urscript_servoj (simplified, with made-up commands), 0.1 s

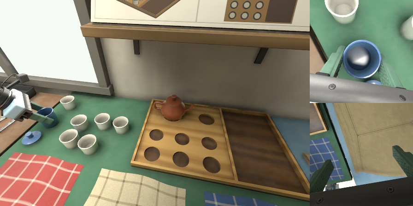R joints 44 117 5 107 120 -97 17, 383 -484 1026, 0 0 -100, 0 -100 0, 110. L joints 111 87 -81 97 105 -60 -34, 521 494 822, 40 -31 -86, -62 -78 -1, 58. Torso joints 295. Base. Head 12 40. Camera 231 17 1205, 75 15 -64, 20 -98 0
right: servoj([0.7738, 2.0347, 0.0855, 1.8593, 2.0906, -1.6860, 0.2968])
right: rq_move(0)
left: servoj([1.9394, 1.5134, -1.4148, 1.6876, 1.8322, -1.0386, -0.5892])
left: rq_move(120)
set_torso([0.295])
set_base([0.000, 0.000, 0.0000])
set_head([0.2011, 0.7001])

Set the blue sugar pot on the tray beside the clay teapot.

left: rq_move(130)
